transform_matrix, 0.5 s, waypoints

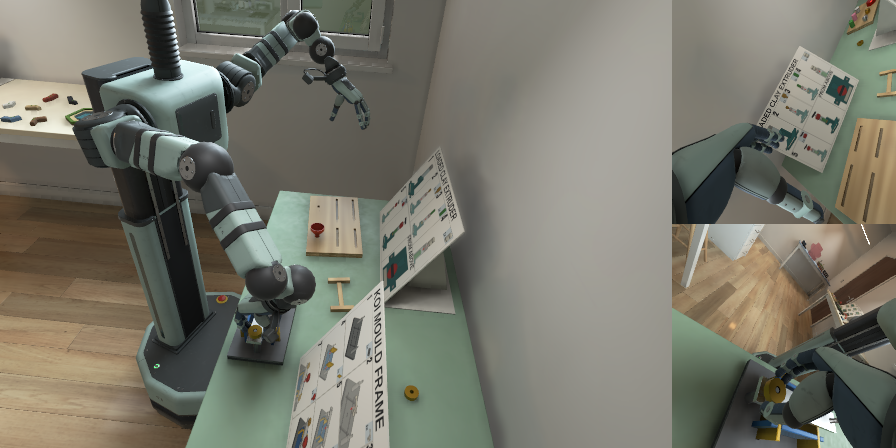R 467 -282 87, 0 1 -100, -100 2 0, 34, tips 12 16 104, 20 62 105, 6 63 105, -9 34 55. L 400 298 330, 0 0 -100, -100 0 0, 81, tips 13 10 103, 18 -89 104, 3 -89 105, -11 -90 102. Base. Camera 826 -723 792, -32 73 -60, 90 43 6
right matrix: -0.022 -1.000 0.005 0.467 -1.000 0.022 0.014 -0.282 -0.014 -0.005 -1.000 0.087; gripper: 0.034; thumb: 0.012 0.016 0.104; index: 0.020 0.062 0.105; middle: 0.006 0.063 0.105; ring: -0.009 0.034 0.055
left matrix: 0.000 -1.000 -0.001 0.400 -1.000 0.000 0.001 0.298 -0.001 0.001 -1.000 0.330; gripper: 0.081; thumb: 0.013 0.010 0.103; index: 0.018 -0.089 0.104; middle: 0.003 -0.089 0.105; ring: -0.011 -0.090 0.102
base: 0.000 0.000 0.000

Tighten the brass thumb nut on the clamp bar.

right matrix: -0.025 -1.000 0.005 0.467 -1.000 0.025 0.013 -0.282 -0.013 -0.005 -1.000 0.087; gripper: 0.024; thumb: 0.013 0.019 0.104; index: 0.020 0.054 0.105; middle: 0.005 0.058 0.105
left matrix: 0.000 -1.000 -0.002 0.400 -1.000 0.000 0.001 0.298 -0.001 0.002 -1.000 0.330
